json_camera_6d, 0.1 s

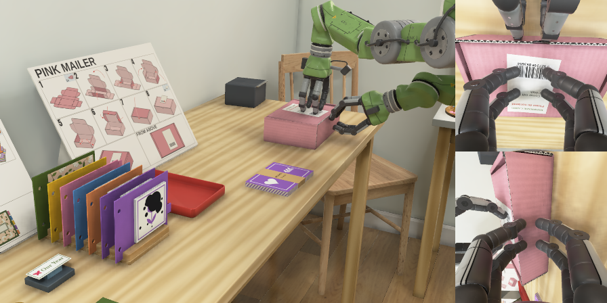R 312 -88 1571, -79 29 54, 39 91 10, 11, tips 18 -14 146, 18 14 147, -18 14 147, -18 -14 146. L 243 -129 1592, -9 92 37, -44 30 -85, 29, tips 18 23 146, 18 -23 146, -18 -24 146, -18 23 146. Base. Camera 1278, 2 -94 -34
{"right": {"position": [0.312, -0.088, 1.571], "rotation": [0.464, -0.287, 0.838, 0.394, 0.914, 0.095], "gripper": 0.011, "thumb": [0.018, -0.014, 0.146], "index": [0.018, 0.014, 0.147], "middle": [-0.018, 0.014, 0.147], "ring": [-0.018, -0.014, 0.146]}, "left": {"position": [0.243, -0.129, 1.592], "rotation": [0.893, 0.244, -0.379, -0.440, 0.296, -0.847], "gripper": 0.029, "thumb": [0.018, 0.023, 0.146], "index": [0.018, -0.023, 0.146], "middle": [-0.018, -0.024, 0.146], "ring": [-0.018, 0.023, 0.146]}, "base": [0.000, 0.000, 0.000]}

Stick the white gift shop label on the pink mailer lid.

{"right": {"position": [0.311, -0.087, 1.571], "rotation": [0.465, -0.286, 0.838, 0.395, 0.914, 0.093], "gripper": 0.012, "thumb": [0.018, -0.014, 0.147], "index": [0.018, 0.014, 0.147], "middle": [-0.018, 0.013, 0.146], "ring": [-0.018, -0.014, 0.147]}, "left": {"position": [0.253, -0.120, 1.588], "rotation": [0.893, 0.247, -0.377, -0.440, 0.294, -0.849], "gripper": 0.032, "thumb": [0.018, 0.023, 0.146], "index": [0.018, -0.024, 0.146], "middle": [-0.018, -0.024, 0.146], "ring": [-0.018, 0.023, 0.146]}, "base": [0.000, 0.000, 0.000]}
